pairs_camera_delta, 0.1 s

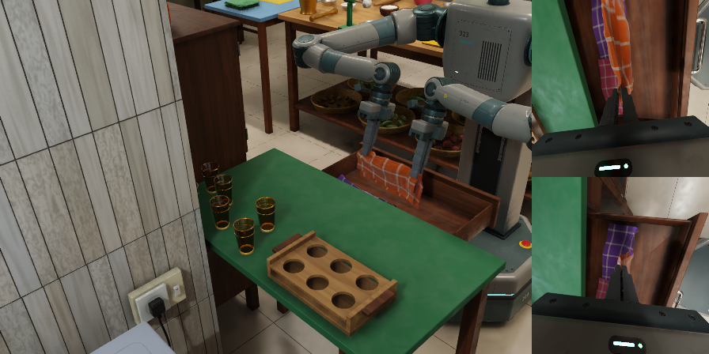R 330 -84 1733, -17 92 35, 75 -11 65, 3. L 456 -10 1599, -17 93 34, 74 -11 66, 9. Base. Camera 1648, -7 -85 -52

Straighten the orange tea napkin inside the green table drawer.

R: position x=-1 y=-2 z=-1 rotation rx=-0.4 ry=-0.1 rz=+0.4 grip=-1 | L: position x=+0 y=-2 z=-1 rotation rx=-0.4 ry=+0.0 rz=+0.0 grip=-4 | base forward=+0 left=+0 turn_left=+0.0
